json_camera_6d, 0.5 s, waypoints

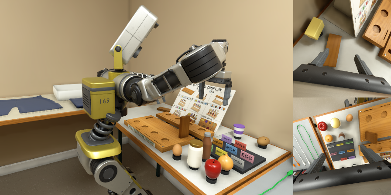R 276 7 760, -3 97 24, -54 -21 81, 110. L 119 33 1476, 39 91 -11, -61 17 -78, 80. Base. Camera 462, 3 -97 -24
{"right": {"position": [0.276, 0.007, 0.760], "rotation": [-0.842, 0.105, -0.530, -0.539, -0.214, 0.815], "gripper": 0.110}, "left": {"position": [0.119, 0.033, 1.476], "rotation": [0.690, -0.369, -0.623, -0.608, 0.170, -0.775], "gripper": 0.080}, "base": [0.000, 0.000, 0.000]}

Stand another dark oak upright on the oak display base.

{"right": {"position": [0.276, 0.007, 0.761], "rotation": [-0.842, 0.104, -0.530, -0.539, -0.213, 0.814], "gripper": 0.110}, "left": {"position": [0.119, 0.049, 1.526], "rotation": [0.709, -0.344, -0.615, -0.594, 0.178, -0.784], "gripper": 0.080}, "base": [0.000, 0.000, 0.000]}
